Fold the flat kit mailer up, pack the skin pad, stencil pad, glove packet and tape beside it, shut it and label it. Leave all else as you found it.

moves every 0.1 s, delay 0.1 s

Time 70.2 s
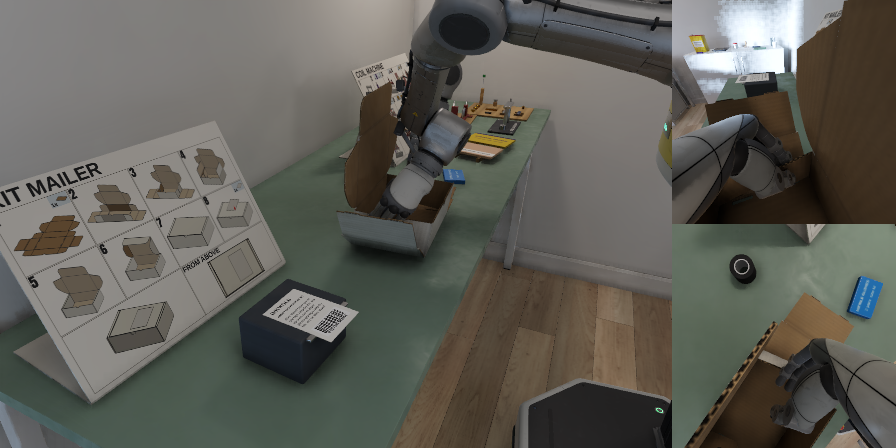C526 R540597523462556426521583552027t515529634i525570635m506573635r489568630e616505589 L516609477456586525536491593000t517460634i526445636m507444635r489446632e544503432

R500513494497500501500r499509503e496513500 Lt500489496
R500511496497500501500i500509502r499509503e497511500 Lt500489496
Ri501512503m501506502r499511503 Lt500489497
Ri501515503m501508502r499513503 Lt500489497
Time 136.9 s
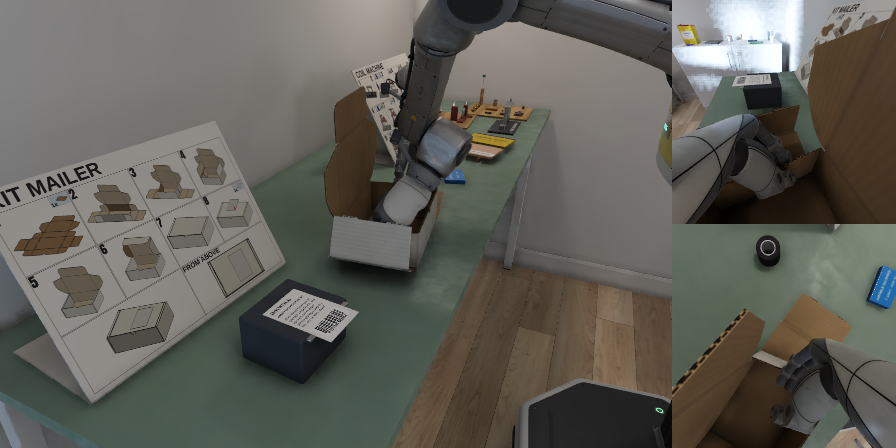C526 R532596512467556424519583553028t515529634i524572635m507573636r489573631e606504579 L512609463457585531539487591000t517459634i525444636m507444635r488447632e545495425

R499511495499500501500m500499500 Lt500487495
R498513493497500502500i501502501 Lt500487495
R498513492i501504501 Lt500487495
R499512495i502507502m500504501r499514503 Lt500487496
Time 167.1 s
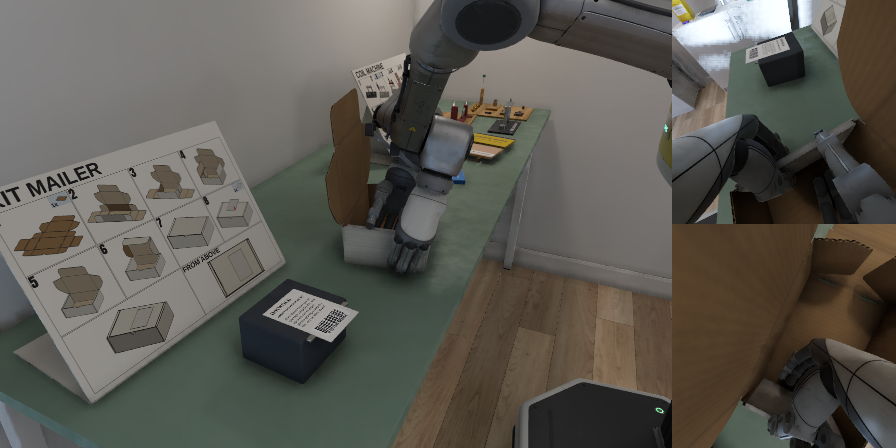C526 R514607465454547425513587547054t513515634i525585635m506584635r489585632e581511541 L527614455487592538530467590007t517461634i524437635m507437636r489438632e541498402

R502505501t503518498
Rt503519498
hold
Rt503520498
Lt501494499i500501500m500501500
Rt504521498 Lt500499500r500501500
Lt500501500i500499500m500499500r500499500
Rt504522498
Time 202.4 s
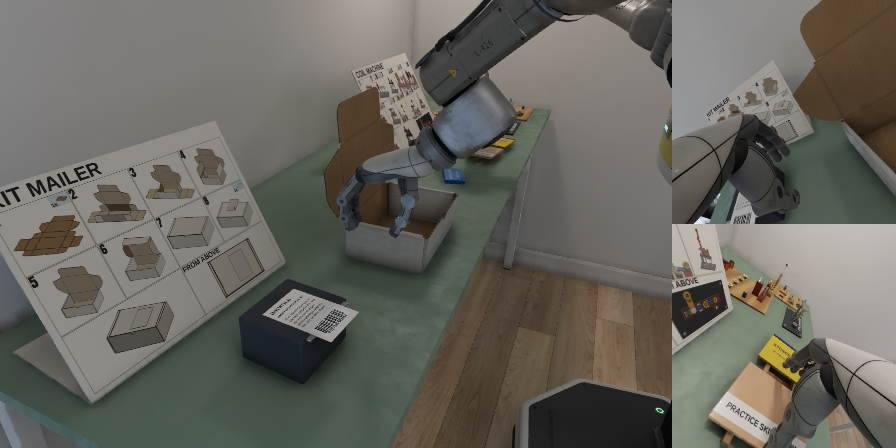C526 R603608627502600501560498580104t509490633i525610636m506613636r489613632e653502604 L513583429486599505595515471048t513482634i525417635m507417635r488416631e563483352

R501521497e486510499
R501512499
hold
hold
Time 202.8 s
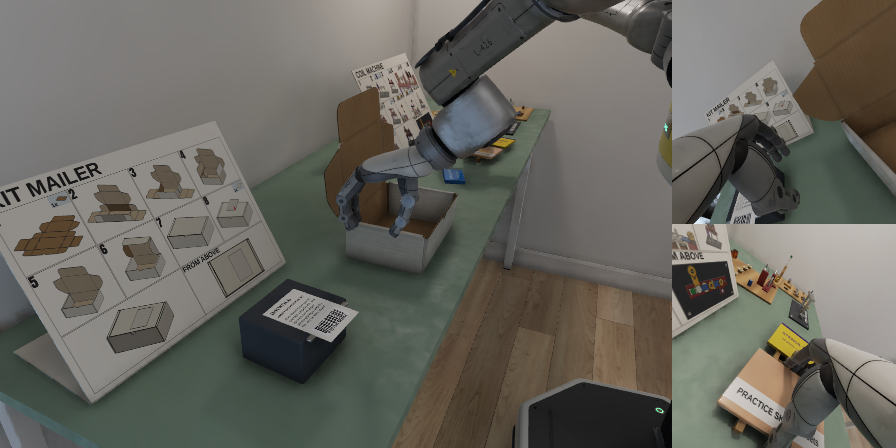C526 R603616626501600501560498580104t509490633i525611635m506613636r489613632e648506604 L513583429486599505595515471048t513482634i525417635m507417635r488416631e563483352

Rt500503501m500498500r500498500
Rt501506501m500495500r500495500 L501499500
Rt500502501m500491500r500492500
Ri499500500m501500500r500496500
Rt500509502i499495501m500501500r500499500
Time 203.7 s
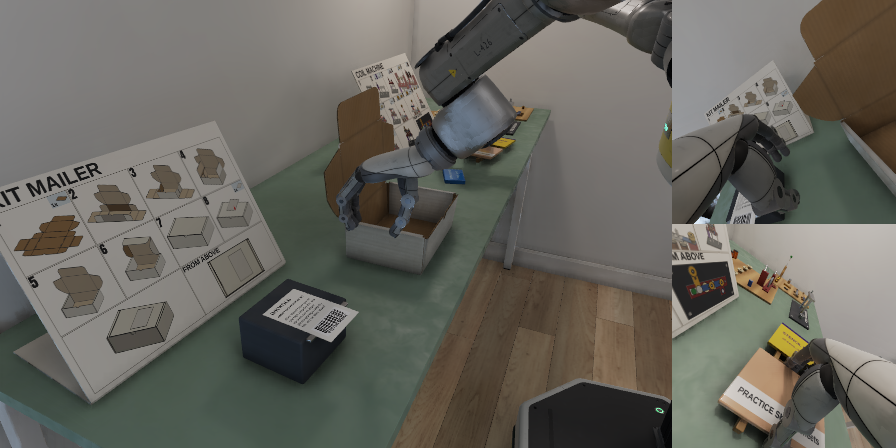C526 R603616626501600501560498580099t509494634i525610636m506609636r489608631e648506604 L513583429486599505595515471048t513482634i525417635m507417635r488416631e563483352

R501498500t500498499i499500500m500501499r500500501
R501486500m500502499
R501471500t500498500i500499500m500503500r500501500
R501462499t500498500r500502500
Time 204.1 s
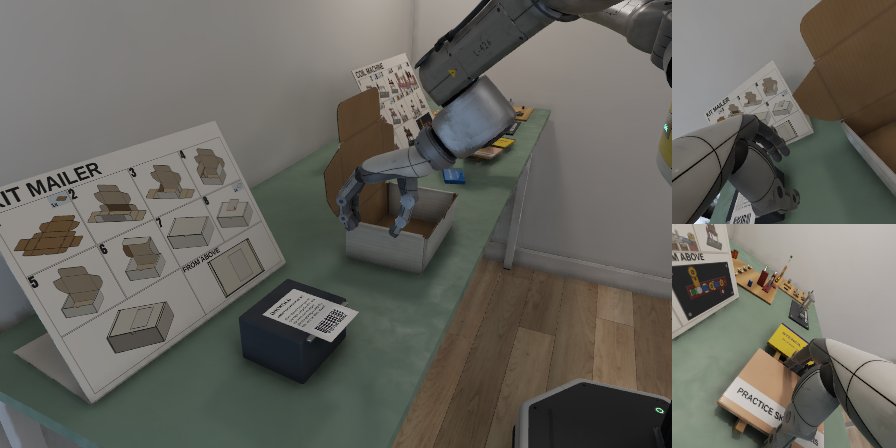C526 R603615626501600501560498580101t509493634i524610635m506610635r489609632e649505604 L513583429486599504595515471048t513482634i525417635m507417635r488416631e563483352

R501464498t500498500i501501500m500502501r500505500
R501477499i500502500m500501500
Ri500502500
Rt500499500
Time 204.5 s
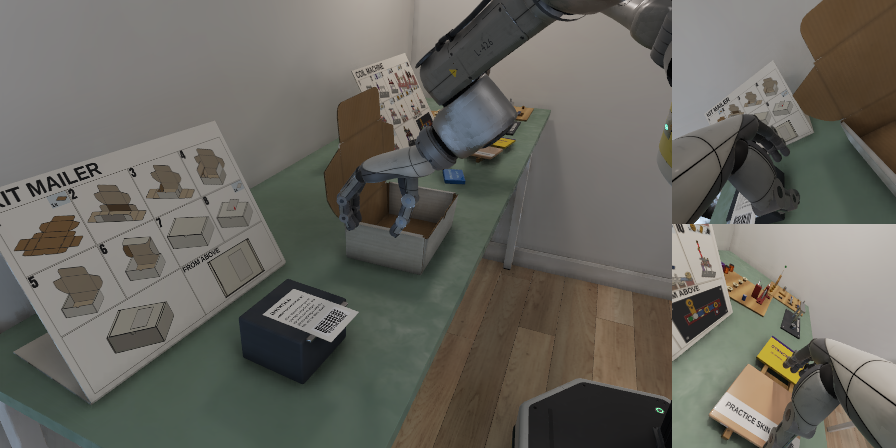C526 R603602626501600501560499580104t509491633i525611635m506613636r488613632e656499604 L513583429486599505595515471048t513482634i525417635m507417635r488416631e563483352

hold
R501501499i500501500
R501512499
R500524499
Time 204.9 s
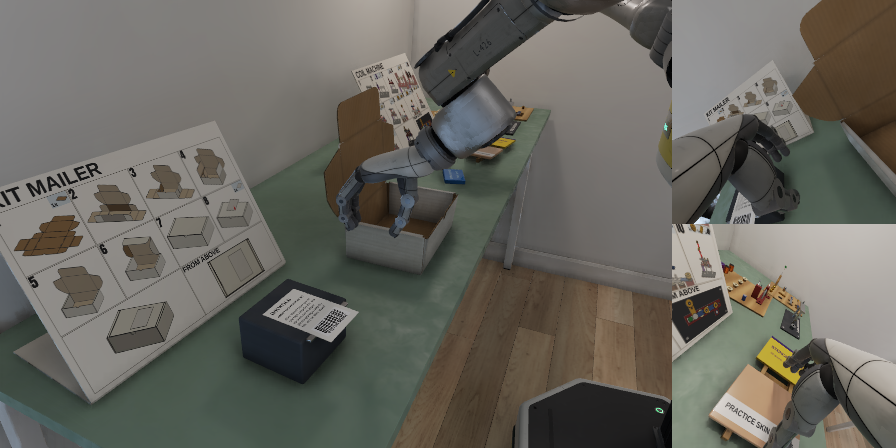C526 R603602626501600501560499580104t509490633i525612635m506613635r488614632e655499604 L513583429486599504595515471048t513482634i525417635m507417635r488416631e563483352

R500527499500499500500
R500523500
R501519499e487510499
R502516499e486507498
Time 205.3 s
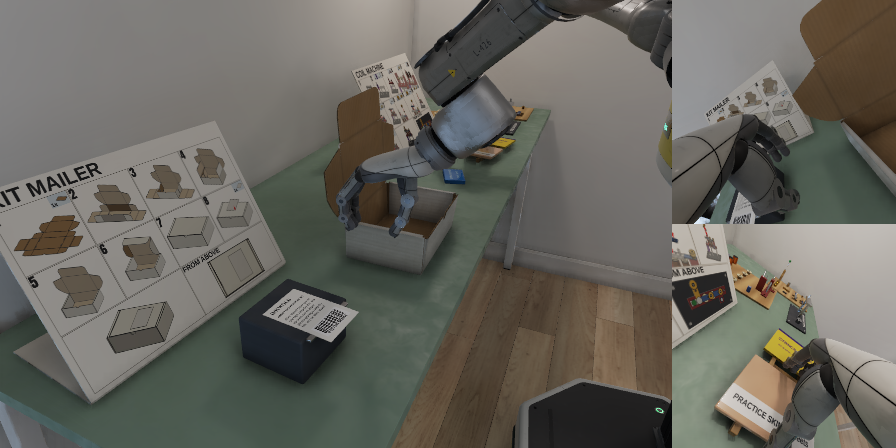C526 R602612626501600501560498580104t509490633i525611635m506613635r488614632e651504604 L513583429486599504595515471048t513482634i525417635m507417635r488416631e563483352

R501509499e491506499
hold
hold
R500500499500500500500t501504501i500499500m500498500r500498500
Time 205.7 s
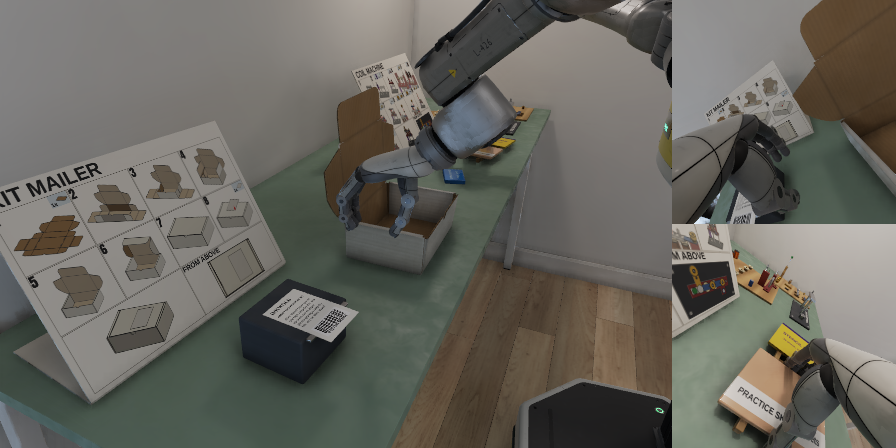C526 R603617626501600501560498580104t509490633i525611635m506613635r488614632e648506604 L513583429486599505595515471048t513482634i525417635m507417635r488416631e563483352

Rt501507501i500496500m500494500r500494500
Rt501505501i500501500r500491500
R501499499t500501500m500494500r500496500
Rm500494500r500496500
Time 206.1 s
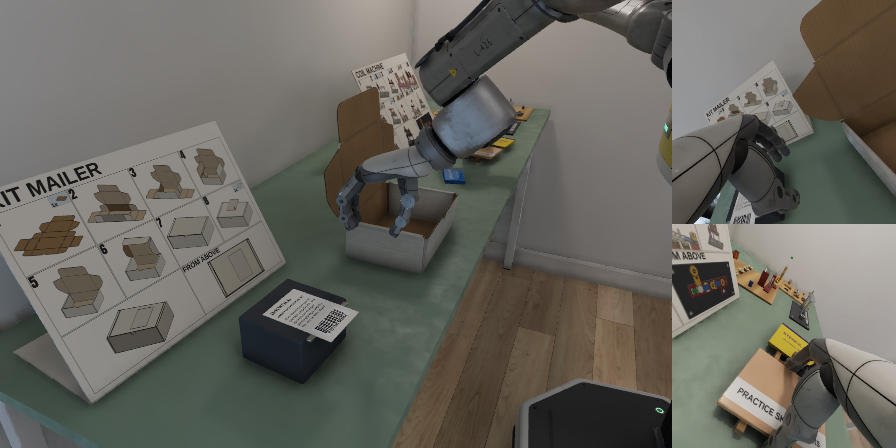C526 R603617626502600502560498580101t509492633i525610636m506609635r489607632e648506604 L513583429486599505595515471048t513482634i525417635m507417635r488416631e563483352

Rt500502501m500499501r500501500
Rt500512502i500497501m500498501r500499500
Rt501521503i500492502m500496501
Rt501526502i500489502m500493500r500497500
R501497500t500523502i500489503m500492500r500495501
R501481500t500522502
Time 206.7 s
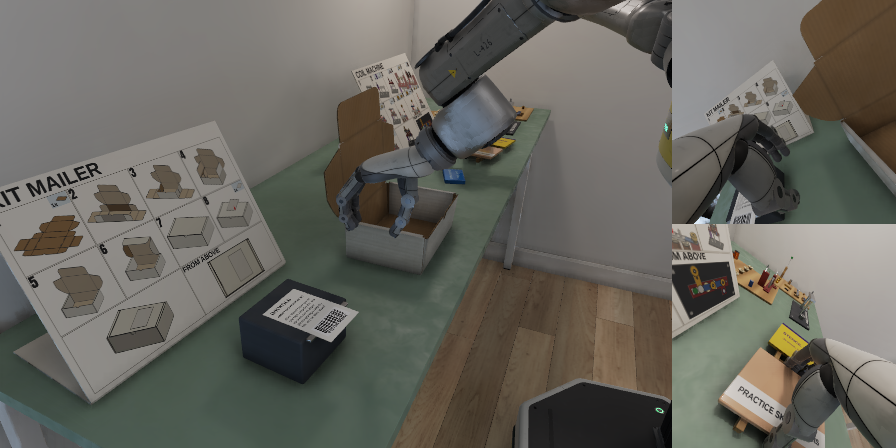C526 R603616626502600502560498580097t510496634i525609636m506607635r489608631e648506604 L513583429486599505595515471048t513482634i525417635m507417635r488416631e563483352

R500463498t500522502
R497454490500497500500t500522502i499489503
R493458479500493500500t500522502
R486469463500486500500t500522502
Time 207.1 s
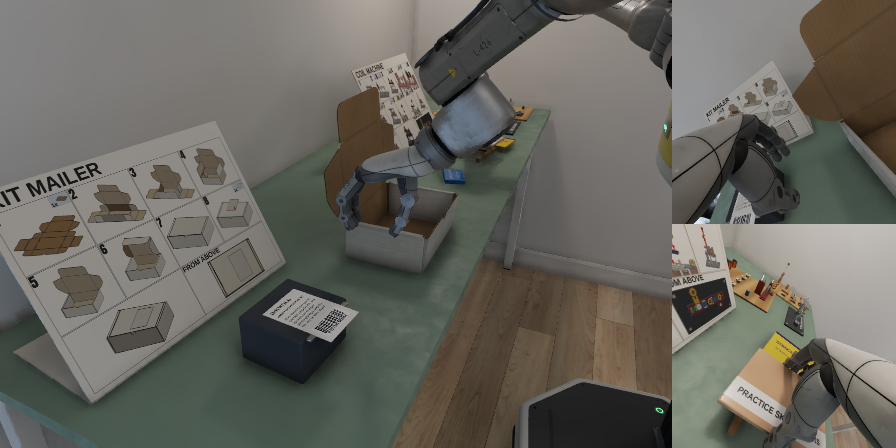C526 R602605625501600501559498581097t510496634i525610636m506607635r489607632e653500604 L513583429486599504595515471048t513482634i525417635m507417635r488416631e563483352

R480481449500481500500t500522502r500496500e486486493
R477489441500477500500t500523502e477488491
R477491439499477499500t500523502e473490490
R478491438499477499500t500523502r500495501e471492489
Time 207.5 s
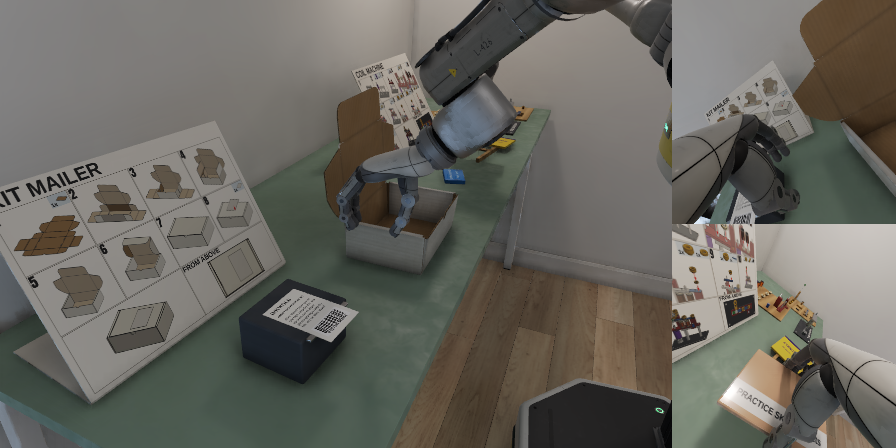C526 R595596607500600502537498593097t509495634i525609636m506606635r489607631e651494602 L513583429486599504595515471048t513482634i525417635m507417635r488416631e563483352

R478490438499477500500t499523502e468492487
R478491439499477500500t499523502e466492485
R478491440499477500500t499523502e464493483
R478492439499476500500t499523502r500496500e463493480
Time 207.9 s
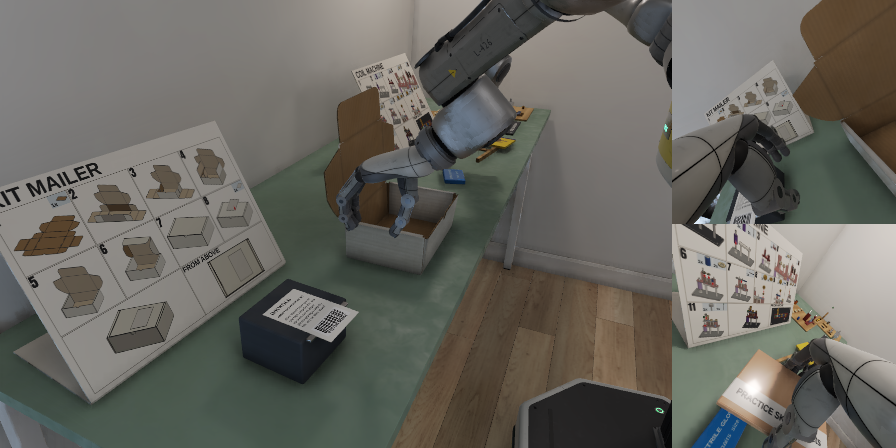C526 R586593582500600502505498600097t509495634i525609636m506606635r489606632e638490596 L513583429486599504595515471048t513482634i525417635m507417635r488416631e563483352

R479491439499476500500t499523502e463493478
R479491439499477500500t499523502e463493475
R479491440498477500500t499523502r500495501e464493472
R479492440498477500500t499523502
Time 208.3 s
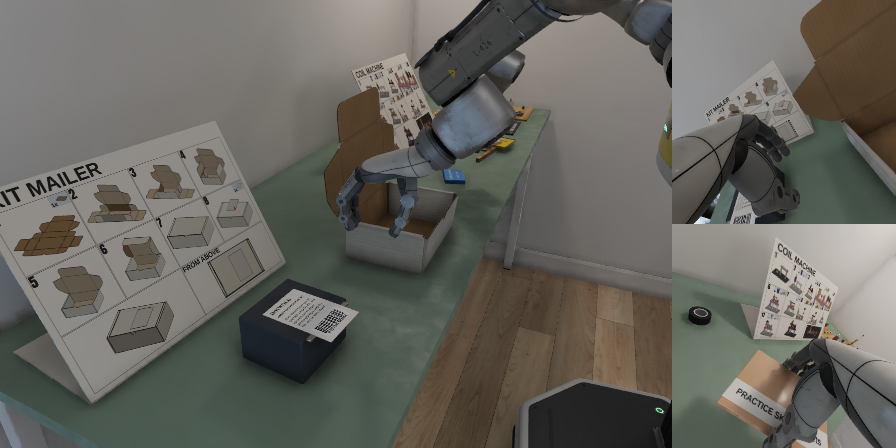C526 R577589557500600502472498596097t509495634i525609636m506606635r489606631e623487587 L513583429486599505595515471048t513482634i525417635m507417635r488416631e563483352

R478491440499477501500t499523502
R477492440499477501500t499523502
R475494441499478501500t499523502
R472497443499481501500t499523502e469501465
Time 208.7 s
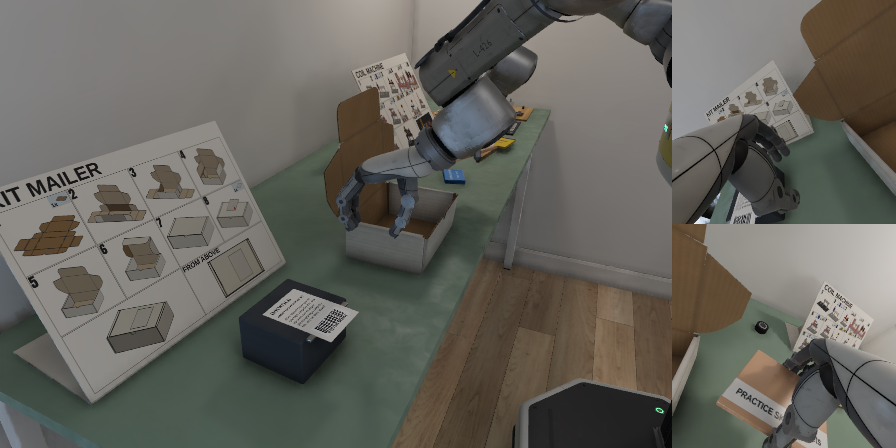C526 R568587532500600501442499581097t509495634i525608636m506606635r489606631e609485574 L513583428486599505595515471048t513482634i525417635m507417635r488416631e563483352

R469500444499483501500t499523502i499491502e469503462
R467501446499485501500t499523502
R465502447499485501500t499523502
R465503448500485501500t499523502
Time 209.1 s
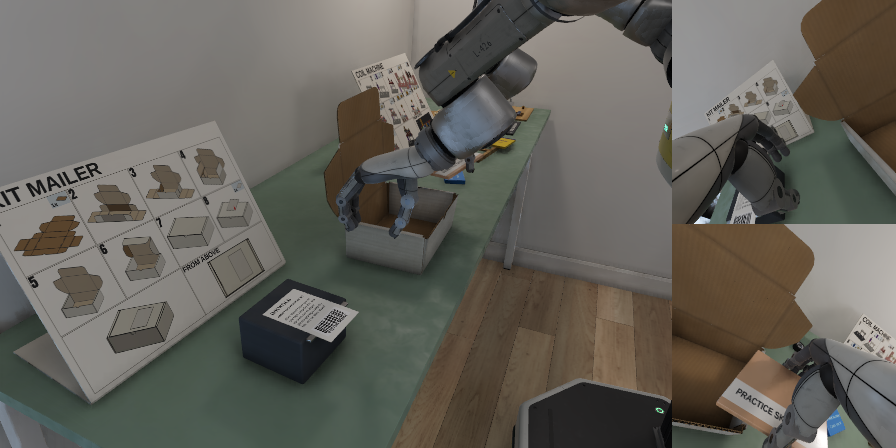C526 R555587508500600501423499564097t509495634i525608636m506606635r489606631e596486558 L513583428486599505595515471048t513482634i525417635m507417635r488416631e563483352

R465503447500485501500t499523502
R465503447499485502500t499523502
R467502451499486502500t498523502
R479501469499491502500t498523502
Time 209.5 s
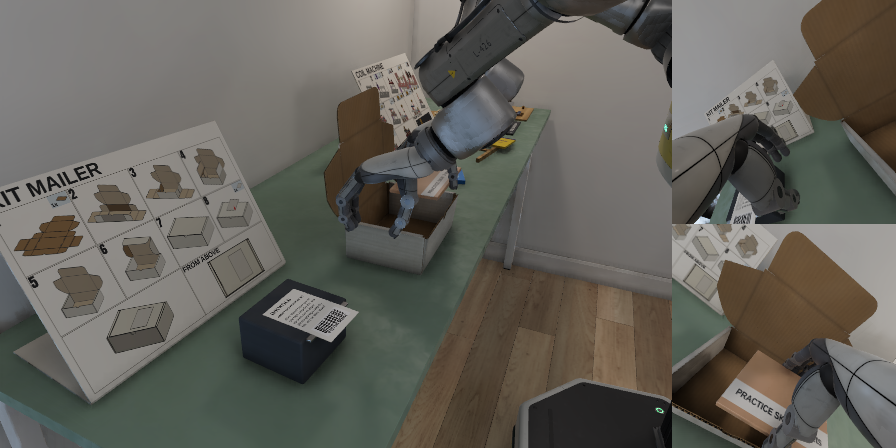C526 R541588486499600501411499546097t509494634i525608636m506606635r488606632e587491543 L513583428486599505595515471048t513482634i525417635m507417635r488416631e563483352

R492499489t498523502r501496501
Rt498523502
Rt498523502
Rt498523502
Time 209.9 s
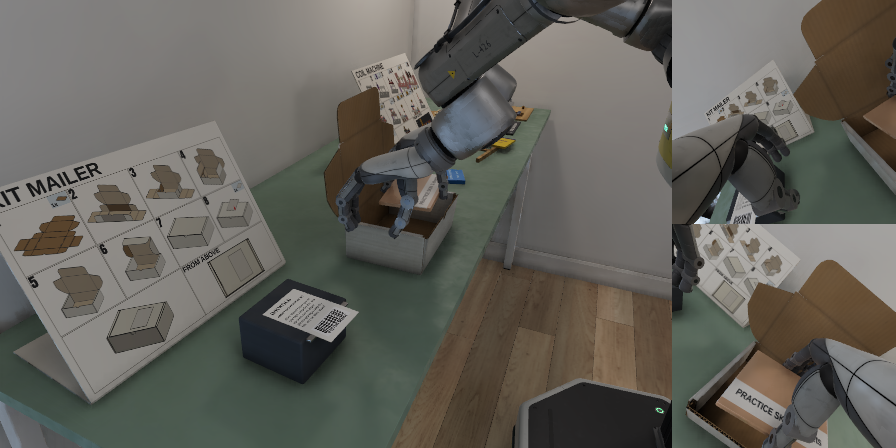C526 R535589478498600501408498539097t509494634i525608636m506606635r489606632e584493537 L513583428486599505595515471048t513482634i525417635m507417635r488416631e563483352

Rt498523502r500497500
Rt498523502
R501499502t498523502
Rt498523502r500495501
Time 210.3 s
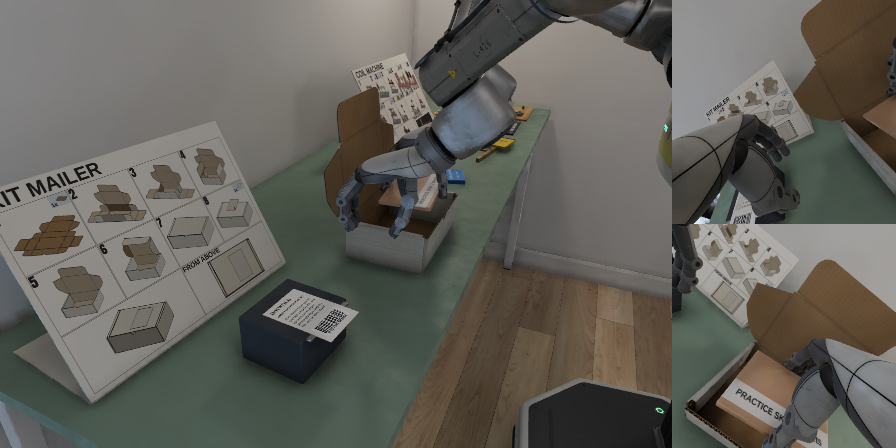C526 R535589478498600500408498539097t509494634i525608636m506606635r489606632e584493538 L513583428486599505595515471048t513482634i525417635m507417635r488416631e563483352

R502498502t498523502
Rt498523502
Rt498523502r500496500
R498506505500501500500t498523502
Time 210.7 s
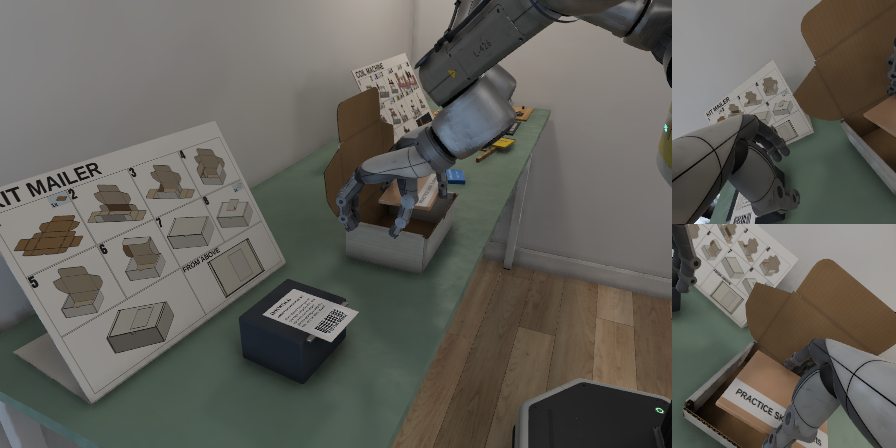C526 R535589478498600500408498539097t509494634i525608636m506606635r489606632e584493538 L513583428486599505595515471048t513482634i525417635m507417635r488416631e563483352

R493520514500504499500t498523502
R492533517501505499500t498523502r500495501
R495540511t498523502
R499542503t498523502e491529492
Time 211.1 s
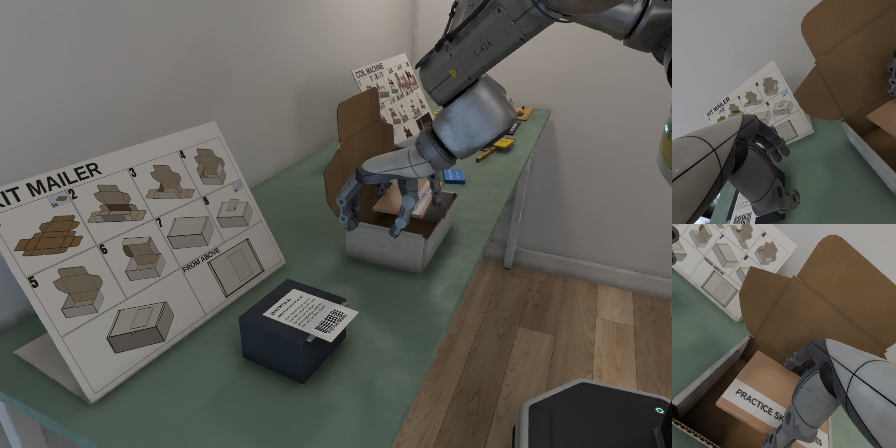C526 R533596482499600501410499543097t509494634i525608636m506606635r489606631e583498539 L513583428486599505595515471048t513482634i525417635m507417635r488416631e563483352

R501540500t498523502e492527491
R501534500t498523502r500496501
R502526501t498523502
R502517500t497523502i500492502
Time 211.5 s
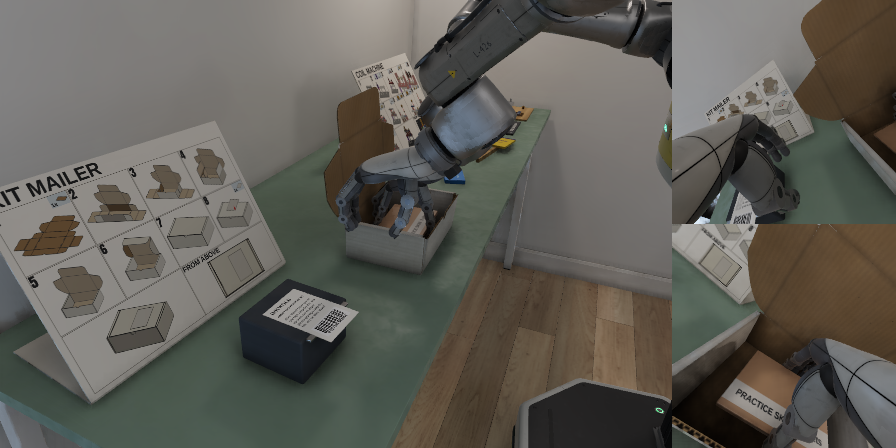C526 R532613483499600501410499544097t509494634i525608636m506606635r489606632e580509536 L513583428486599505595515471048t513482634i525417635m507417635r488416631e563483352

Rt497523502
R501501501t499512501i500496501m500497500r500498500
Rt500501500i500501500m500500501r500501500
Rt500500501m500501500
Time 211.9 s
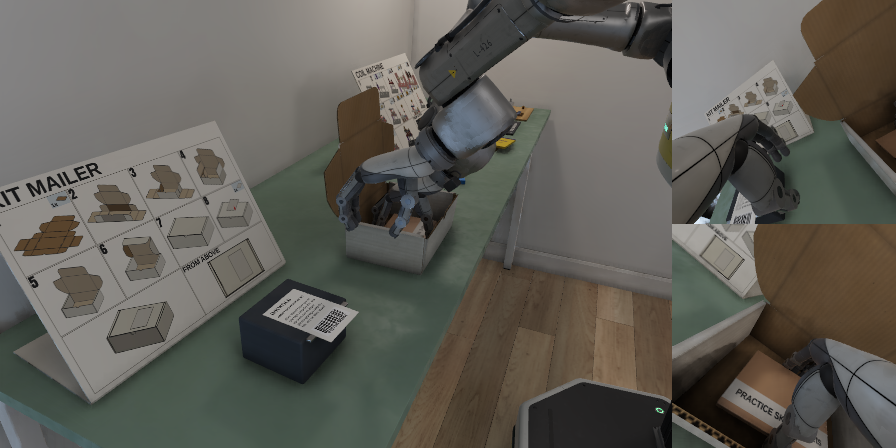C526 R532617483498600501410498544097t509494634i525608636m506606635r489606632e579512535 L513583428486599505595515471048t513482634i525417635m507417635r488416631e563483352

Rt500500501m500502500r500501500
Rr500501500
R502500500t500501500m500502500r500502500
Rt500499500m500504501r500503500
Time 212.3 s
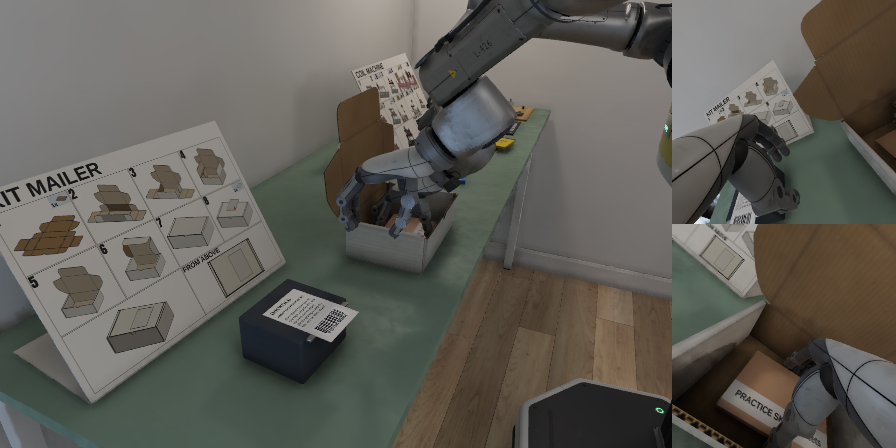C526 R532617483498600502410498544101t509491633i525609636m506607635r489607632e579512535 L513583428486599505595515471048t513482634i525417635m507417635r488416631e563483352

Rm500505501
hold
Rm500504500
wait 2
R502479500
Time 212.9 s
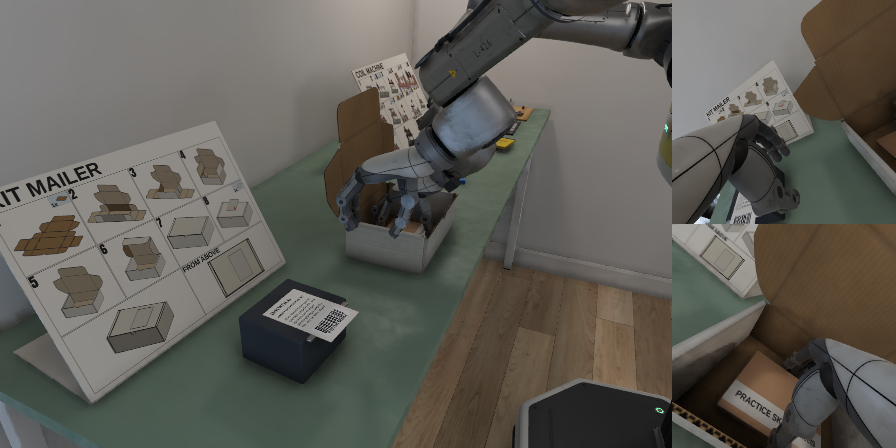C526 R532617483498600502410498544103t509490633i525608636m506611636r489610632e579512535 L513583428486599505595515471048t513482634i525417635m507417635r488416631e563483352

R502456500
R503438501r500502500
R507436504499501500500i500503499
R518449521499505499500r500502499
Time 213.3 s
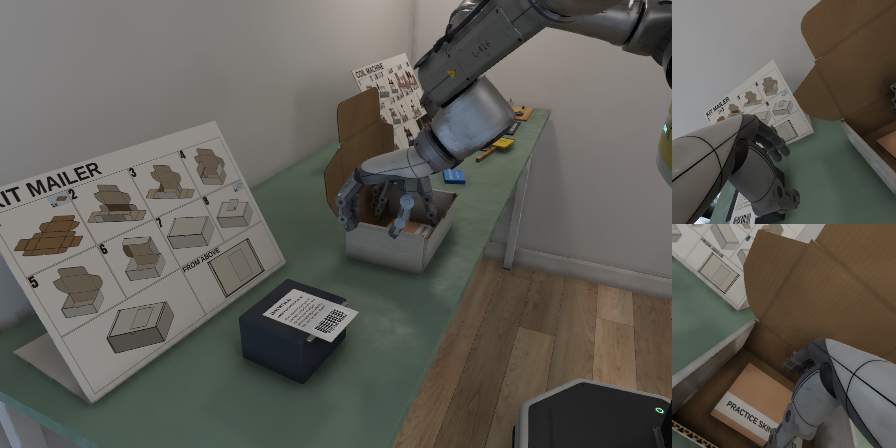C526 R532603483498600501410498544104t509490633i525608636m506612636r489611632e582502537 L512583428486599505595515471048t513482634i525417635m507417635r488416631e563483352

R530469539500510499500i500504499
R538485552500514499500
R541492555500516499500
R542495556500516498500
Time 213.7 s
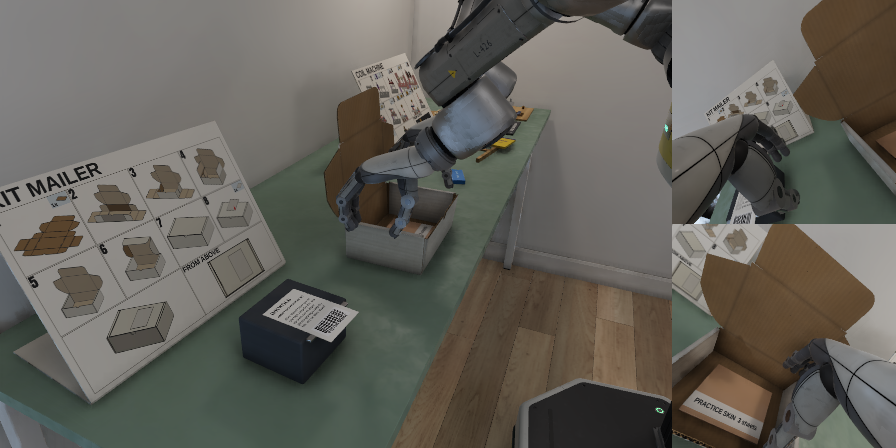C526 R542589496498600500416498554104t509490633i525611635m506613636r489613631e590490549 L513583428486599505595515471048t513482634i525417635m507417635r488416631e563483352

R542495556500516498500e528490538
R541496557500515498500e531491538
R540498558501516499500e533494538
R537500559501517499500e534499538
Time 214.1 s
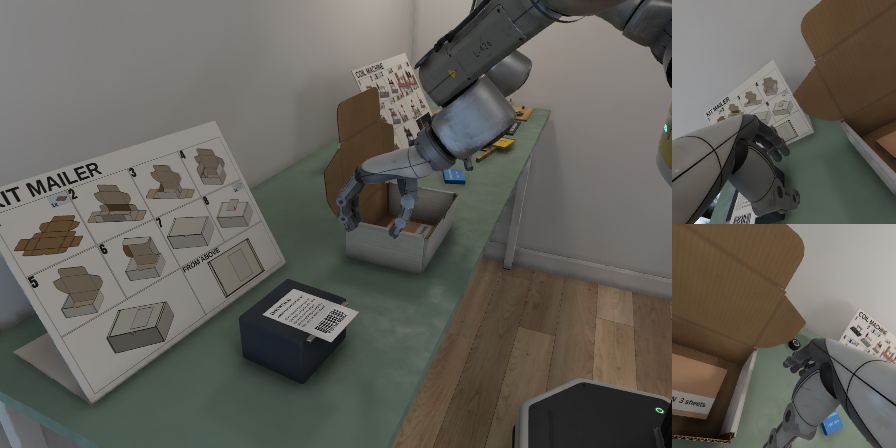C526 R558587519499600500430500571104t509490633i525612635m506613636r488613631e601485566 L513583428486599505595515471048t513482634i525417635m507417635r488416631e563483352

R535502560501519499500e536501537
R533504562501520499500e538503535
R532506563501520499500e541505534
R531507563501520499500e542506532
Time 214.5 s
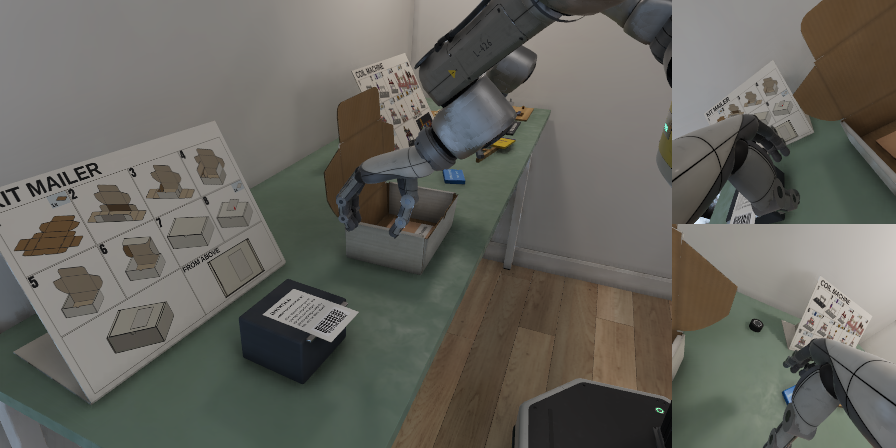C526 R572588543500600500450500586104t509490633i525612635m506613636r488613631e617485581 L513583428486599505595515471048t513482634i525417635m507417635r488416631e563483352

R530507562501520499500e543507529
R530506562501520500500e545507526
R530506562501520500500e545508523
R530506562501520500500e543508519
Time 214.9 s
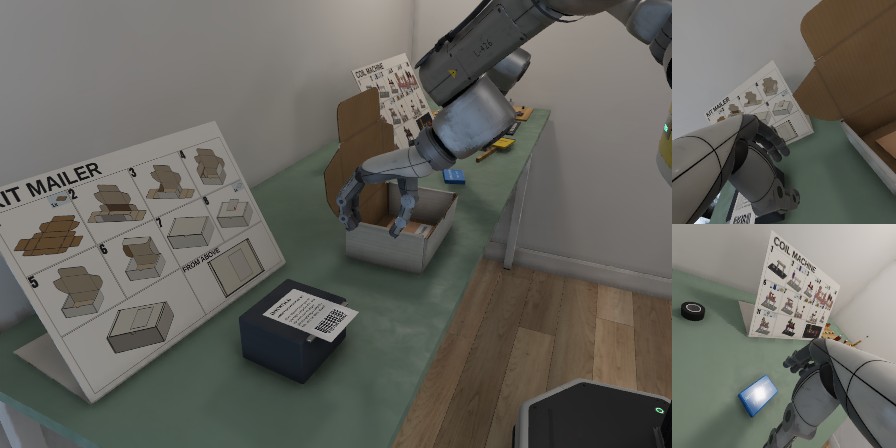C526 R584591568500600500475500597104t509490633i525612635m506613636r488613631e635488594 L513583429486599505595515471048t513482634i525417635m507417635r488416631e563483352

R530506562502520499500
R529506561502519499500
R530506561501519500500
R530506561501520500500
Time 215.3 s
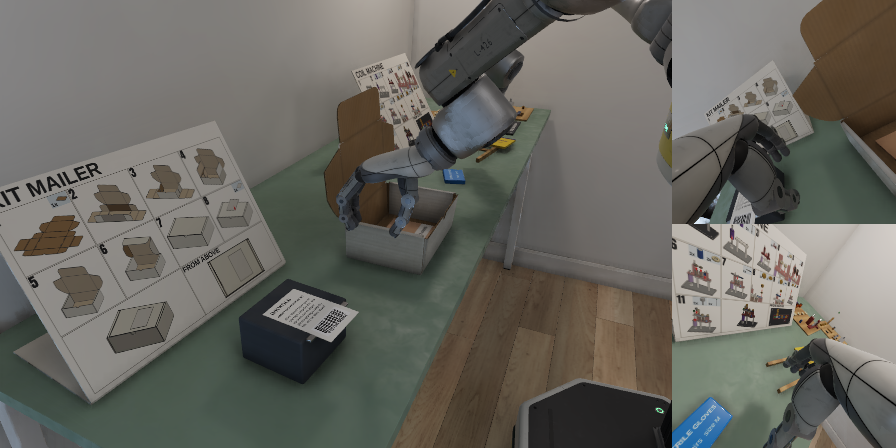C526 R595593594501600501503499600104t509490633i525612635m506613636r488613631e654491601 L513583429486599505595515471048t513482634i525417635m507417635r488416631e563483352

R530505561501520500500
R529505560501520500500
R529505560502519500500
R529505560502519500500
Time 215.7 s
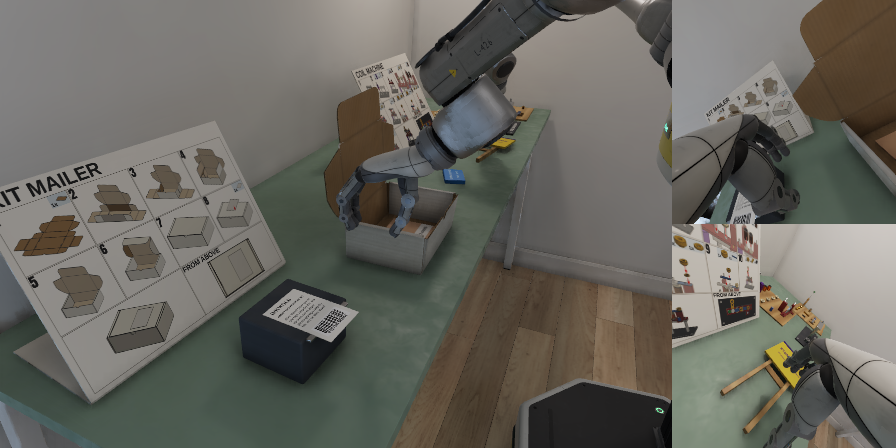C526 R607596619501600500531499595104t509490633i525612635m506613636r488613631e668495604 L513583429486599505595515471048t513482634i525417635m507417635r488416631e563483352

R529505560502519500500
R529505560501520500500
R527504556501518500500
R517502536502511500500
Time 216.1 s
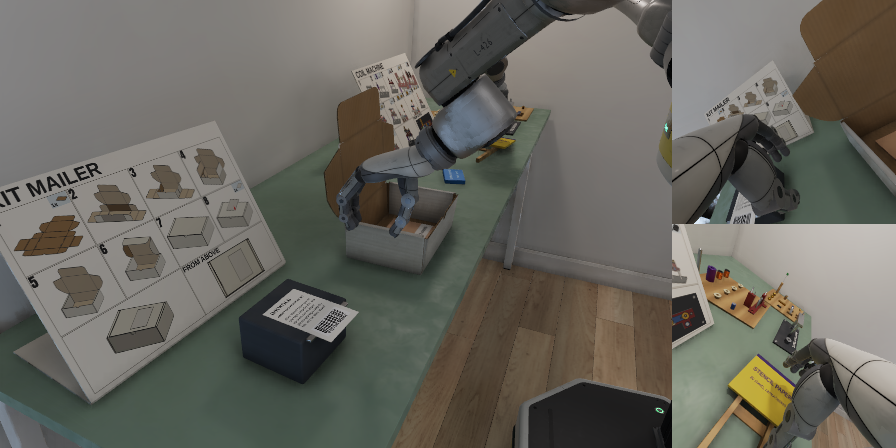C526 R619599644502600501556498583104t509490633i525612635m506613636r488613631e673499606 L513583429486599505595515471048t513482634i525417635m507417635r488416631e563483352

R507499513502504500500
R500498500
hold
R499501498
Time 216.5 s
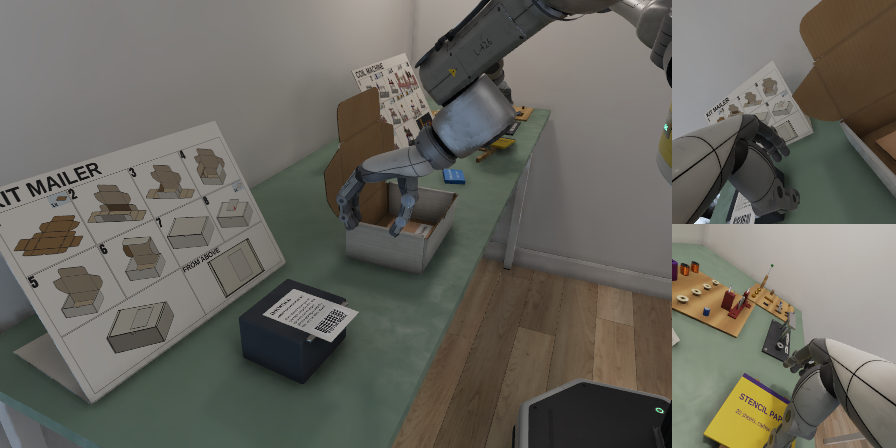C526 R623600654502600502564497577104t509490633i525612635m506613636r488613631e672501606 L513583429486599504595515471048t513482634i525417635m507417635r488416631e563483352

R498513495500498501500
R496525492500497501500
R496528492500497501500
R497524494
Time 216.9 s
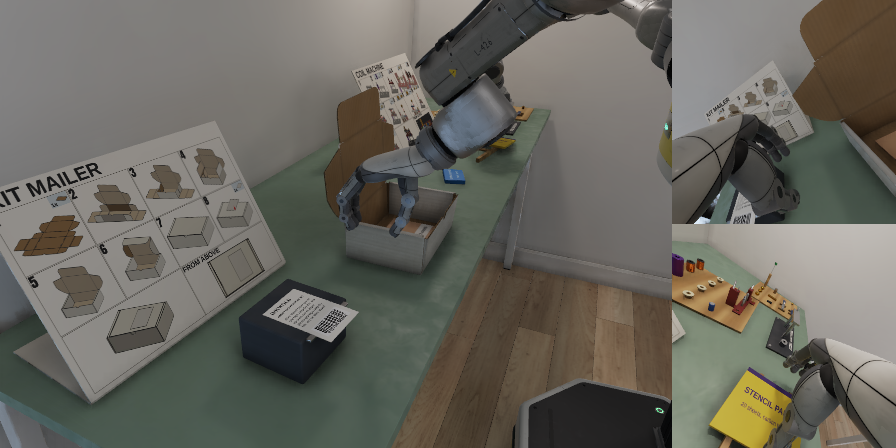C526 R622605653501600502562498578104t509490633i525612635m506613636r488613631e670503606 L513583429486599505595515471048t513482634i525417635m507417635r488416631e563483352

R499521496
R501518498500499500500
R501511499
hold
